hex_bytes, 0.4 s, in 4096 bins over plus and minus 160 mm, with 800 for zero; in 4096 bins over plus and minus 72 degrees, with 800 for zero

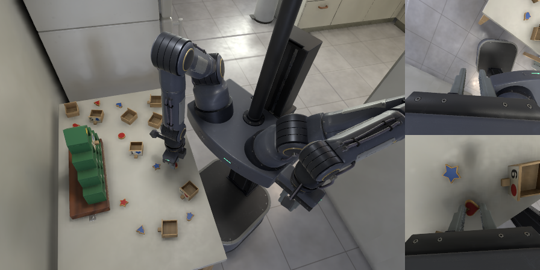R -50 982 591, 0 100 0, 36 0 93, 28. L 288 718 315, 0 100 0, -68 0 73, 25. Base. Camera 1012, 5 80 60, 100 -7 0

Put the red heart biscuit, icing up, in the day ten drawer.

7A87BE5F28028016CDC42800800800800800800C63800800800
